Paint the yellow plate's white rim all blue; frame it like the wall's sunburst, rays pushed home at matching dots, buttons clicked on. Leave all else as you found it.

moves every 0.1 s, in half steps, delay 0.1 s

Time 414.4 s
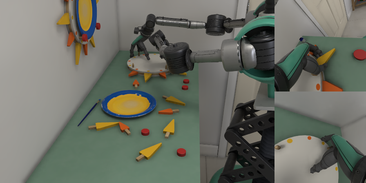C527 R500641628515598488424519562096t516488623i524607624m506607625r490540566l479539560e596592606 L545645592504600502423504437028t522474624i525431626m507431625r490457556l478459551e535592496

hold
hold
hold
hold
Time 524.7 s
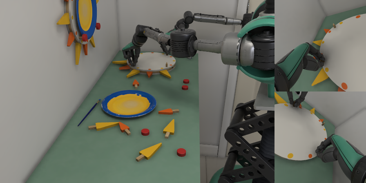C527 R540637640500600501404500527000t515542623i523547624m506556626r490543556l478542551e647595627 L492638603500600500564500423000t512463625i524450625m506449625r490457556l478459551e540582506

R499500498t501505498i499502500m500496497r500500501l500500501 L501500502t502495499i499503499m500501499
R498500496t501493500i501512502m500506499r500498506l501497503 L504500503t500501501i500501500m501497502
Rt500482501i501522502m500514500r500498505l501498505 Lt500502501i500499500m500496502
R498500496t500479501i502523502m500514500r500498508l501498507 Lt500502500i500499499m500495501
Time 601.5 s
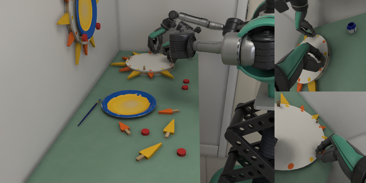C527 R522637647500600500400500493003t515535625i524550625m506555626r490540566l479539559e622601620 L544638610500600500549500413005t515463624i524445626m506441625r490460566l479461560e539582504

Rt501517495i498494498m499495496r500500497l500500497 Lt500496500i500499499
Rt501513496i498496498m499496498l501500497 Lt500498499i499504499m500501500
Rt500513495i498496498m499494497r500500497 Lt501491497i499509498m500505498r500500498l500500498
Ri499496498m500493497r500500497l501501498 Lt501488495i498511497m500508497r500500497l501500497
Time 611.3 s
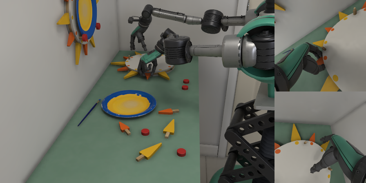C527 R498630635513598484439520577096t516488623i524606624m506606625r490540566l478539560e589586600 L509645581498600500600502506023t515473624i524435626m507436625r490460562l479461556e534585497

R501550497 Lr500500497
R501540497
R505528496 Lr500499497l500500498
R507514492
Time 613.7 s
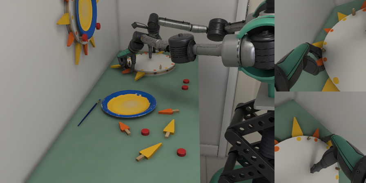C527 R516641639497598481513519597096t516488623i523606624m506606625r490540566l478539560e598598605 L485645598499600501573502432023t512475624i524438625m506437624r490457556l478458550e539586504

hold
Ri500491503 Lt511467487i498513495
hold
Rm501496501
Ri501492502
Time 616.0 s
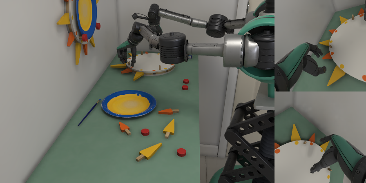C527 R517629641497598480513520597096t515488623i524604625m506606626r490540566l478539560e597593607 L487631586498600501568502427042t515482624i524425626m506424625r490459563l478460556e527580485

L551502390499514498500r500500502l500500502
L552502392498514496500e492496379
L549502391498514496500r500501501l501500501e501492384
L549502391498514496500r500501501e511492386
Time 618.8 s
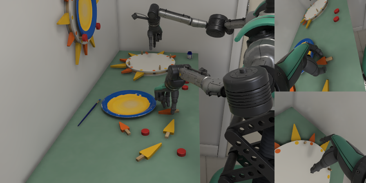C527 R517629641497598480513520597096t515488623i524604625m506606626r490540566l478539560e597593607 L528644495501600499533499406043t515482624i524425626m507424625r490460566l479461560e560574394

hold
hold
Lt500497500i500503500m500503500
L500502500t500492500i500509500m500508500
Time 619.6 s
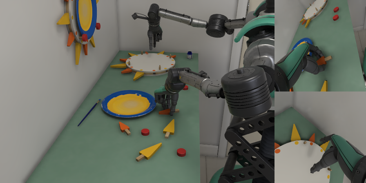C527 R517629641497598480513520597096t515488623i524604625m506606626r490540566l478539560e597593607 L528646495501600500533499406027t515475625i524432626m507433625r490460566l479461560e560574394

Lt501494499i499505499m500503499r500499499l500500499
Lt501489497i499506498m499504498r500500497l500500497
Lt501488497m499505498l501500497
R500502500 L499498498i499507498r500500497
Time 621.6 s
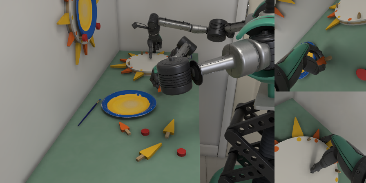C527 R517641639497598480514520597096t515488623i524607624m506606626r490540566l478539560e598599605 L524638535501600500594499466024t515473624i524434626m506435625r490458556l478458551e525585441

L494498570500460500500
L494498570500460500500
L495498572500460500500
L493500572500460500500
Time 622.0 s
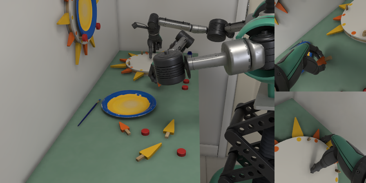C527 R517641639497598480514520597096t515488623i524606624m506606626r490540566l478539560e598599605 L523638550502600500600498494024t515473624i524434626m506435625r490458556l478458551e524587463

L492500571500460500500e522502600
L493502568501462502500e527488596
L496506560501466502500e528480584
L496514551501474502500t500489497r500499500e527490569
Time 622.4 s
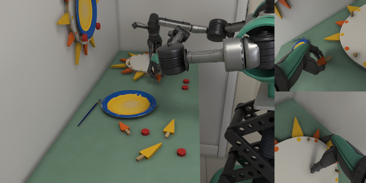C527 R516641639497598480514520597096t515488623i524606624m506606626r490540566l478539560e598599605 L521638564502600500598498521024t515473624i524434626m506435625r490458556l478458551e528588483

L496526538500486500500e524504548
L496532529
L496522515
L500510504
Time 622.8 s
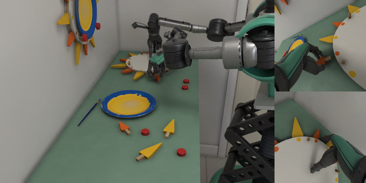C527 R516641639497598480514520597096t515488623i524606624m506606626r490540566l478539560e598598605 L521643571502600500595498530024t514473624i524434626m506434625r490457556l478458551e533588494

hold
hold
hold
L495498509499506503500t501487497i499507498m500506498
L491498518498510505500
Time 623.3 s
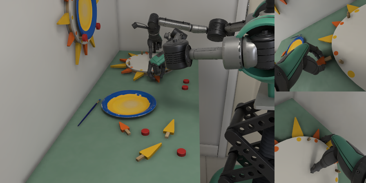C527 R517641639497598480514520597096t515488623i524606624m506606626r490540566l478539560e598598605 L521644572501600500595499530024t514473624i524434626m506434625r490457556l478458551e533588494

L493498517497510504500
L497498508
L500498504
L501500506t502486497
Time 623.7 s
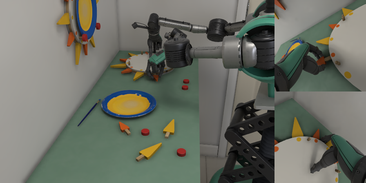C527 R517641639497598480514520597096t515488623i524606624m506606626r490540566l478539560e598598605 L519644574499600499597501524024t514473624i524434625m506435625r490457556l478458551e534587496

L500500509
L500500509
hold
hold
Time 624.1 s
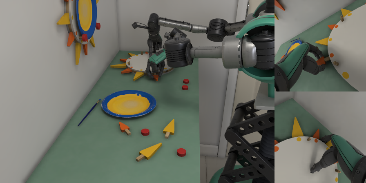C527 R517641639497598480514520597096t515488623i524606624m506606626r490540566l478539560e598598605 L519644575499600499597501525024t513473624i524434625m506435625r490457556l478458551e535587497

hold
R500500496 L498500505t504482495i499509498m500508497
R501500488 L497500508t505471489i498515495m500513494r500500501l500500501
R502500486 L496500511t507463484i498519493m499517492
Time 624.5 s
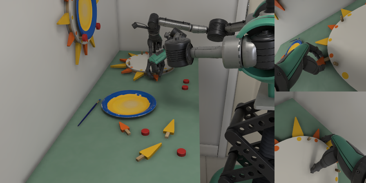C527 R517641638497598480514520597096t515488623i524606624m506606626r490540566l478539560e598598605 L519644576499600499597501525024t512473624i524435625m506435625r490457556l478458551e535588498

R500500487 L496500515m499518492r499500500
R499500489m500498500 L498500519t509463484i497520493m499520491
Ri499495502m500496500 L499500521l500500499
Ri499493503m500494501 Lt511463484i496520493
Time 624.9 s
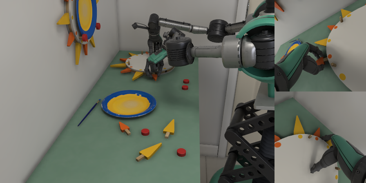C527 R517641637497598481514519597096t515488623i524611622m506611625r490540566l478539560e598599605 L518644578499600498597501525022t510471624i524435625m506434625r490457557l478458552e536587499

Ri499491503m500493501
Ri499490504m500492501
R499500494i499489504m500492501
Ri499490503m500492501
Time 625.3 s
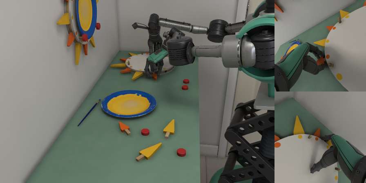C527 R517641637497598481514519597096t515488623i524610623m506609625r490540566l478539560e598599605 L518644579499600499597501525022t513472624i524434626m506435625r489457556l478458551e537587501

Ri499489503
Ri499489503 Lt509463483i497522492
Rm500493501
hold
Ri498489503 L501500506
R497500490i498487504 L497500512
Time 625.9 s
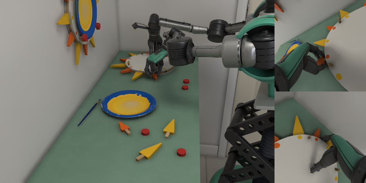C527 R517641637497598481514519597096t515488623i524607623m506607625r490540566l478539560e599599605 L518644579499600498597501525022t513472624i525434626m506435625r489457556l478458551e537587501

Ri498486504 L494500521
Ri498484504m501493502 L497500526t511463483
R497500490i498484504 L501500529
L501500529
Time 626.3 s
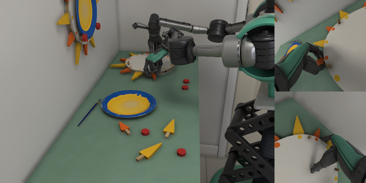C527 R517641637497598481514519597096t515488623i524607624m506607625r490540566l478539560e599599605 L517644581499600498597501525022t511472624i525435626m506434625r489457556l478458551e539587503

L502500526t513463483
R496500487 Lt508463483i496520492
Rm500493501
hold
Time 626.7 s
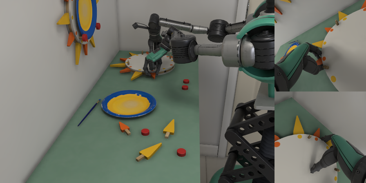C527 R517641637497598481514519597096t515488623i524608623m507608626r490540566l478539560e599600605 L516644583499600498597501526022t511472624i524435626m506434625r489457556l478458551e541587505

Rm500492501
L506500513
hold
Rm500491500
hold
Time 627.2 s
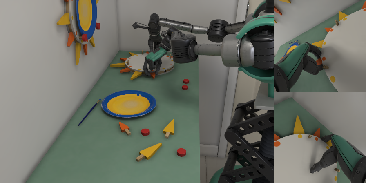C527 R518641638497598481515519597096t515488623i524608623m506608625r490540566l478539560e599599605 L516644584499600498597502526022t509471623i524434625m506434625r489457556l478458551e541587506

Rm500490501
Rm500490501
hold
hold
Rm500489502
hold
hold
hold
Rm501488502
hold
Ri499483504
hold
hold
Rm500487501
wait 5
Rm500487501
hold
hold
hold
R497498495m500486501e500494504 L504500505502502499500
R500498504498500501500 L502500499500500500500
R502488508500500500500i498485504m500487502
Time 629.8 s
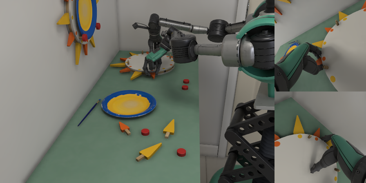C527 R518641638497598481514519597096t515488623i524607624m506606625r490540566l478539560e599599606 L516644584499600498597502526022t510471623i524434625m506434625r489457556l478458551e541587506

R501474506m500491501
R496446502m500495501 L503500501
R490428498500496500500m500498500
R485440496500482500500i500501500m500505500
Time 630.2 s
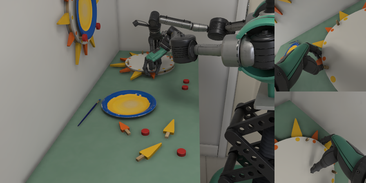C527 R518637640497598481515519597093t515488623i522595627m506596627r490540566l478539560e599597607 L516644584499600498597502526022t510471623i524435625m507434625r489457556l478458551e541587506

R480470496500468500500i501511498m500510499 Lt507468487i497518494m499517493r500499499
R472494494498462501500i501512497m500509499
R469498491498460501500i501509498m500506499
R466500490500460500500i501504499 Lt507465485i496520493m499519492
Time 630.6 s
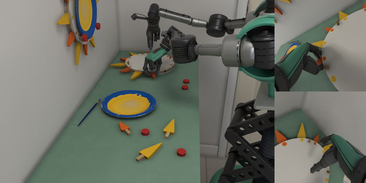C527 R514629639501598481497519598096t515488623i523601626m506604626r490540566l478539560e597593607 L516644584499600498597502526022t511471624i525435625m507434625r490457556l478458551e541587506

R469500491500460500500 Lt507463483i496521492m498520491
R469500491500460500500i500501500 Lt506470488i497517494m499516493
R469500491500460500500 Lt506474490i498515495m499514494
R466500490500460500500 Lt506474491
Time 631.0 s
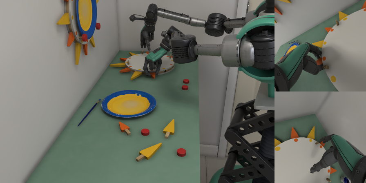C527 R508629638506598481470520593096t516488623i524606624m506606626r490540566l478539560e595591605 L516644584499600498597502526022t510471623i524434625m506434625r490457556l478458551e541587506

R466500490500460500500
R468500489498460501500
R468500489498462501500 L500500500
R473500491500466500500
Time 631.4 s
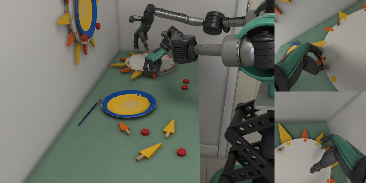C527 R501629635511598484445520581096t516488623i524606624m506606626r490540566l478539560e591588602 L516644584499600498597502526023t511472624i525435625m507434625r490457556l478458551e541587506

R476500492501470502500
R484500495501478502500
R489500496500486500500
R495498498
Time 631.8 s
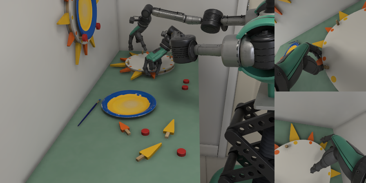C527 R496629634514598486429520568096t516488623i523606624m506606626r490540566l478539560e588585599 L516644584499600498597502526023t511472624i525435625m507434625r490457556l478458551e541587506

hold
hold
R498520501500498500500
R497540499500496500500 Lt505475491i497513496m499512495
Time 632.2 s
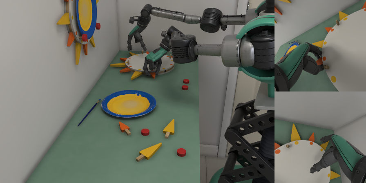C527 R496629634515598487427520566096t516488623i523606624m506606626r490540566l478539560e587584598 L516644584499600498597502526023t511472624i525435625m507434625r490457556l478458551e541587506

R498552496 L500500500t504476492m499512496
R499548498
R503534496 Lt504477493m500511496
R506522495 Li498512497
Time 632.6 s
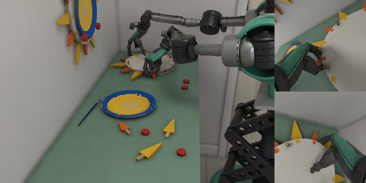C527 R495638634515598487426520565096t516488623i523606624m506606626r490540566l478539560e586586596 L516644584499600498597502526023t510472624i524435625m506434626r490457556l478458551e541587506

R510508493
R513502491 L500500500500502500500t504478493
R517498494500508500500 L491500500500508500500
R519500497500516500500e523516524 L479500499500518500500
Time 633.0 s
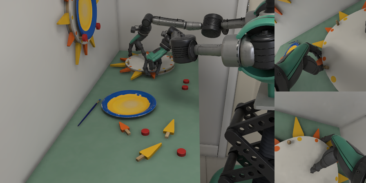C527 R497641632515598487426520565096t516488623i524606624m506606625r490540566l478539560e589591599 L516644584499600498597502526023t510472624i524435626m507434626r490457556l478458551e541587506

R522500505500528500500i500497501e519512520 L465500497500528500500t505476492i499512496
R525502510500536500500i499495502e516510514 L455500500501534502500t506472491i499512496m499512496
R526502512499540498500i498492503m499494501 L445498502501538502500t507466488i499511496m499510496
R525502510499538498500i498491503m499492501 L447498506501538502500t507467488m499511495
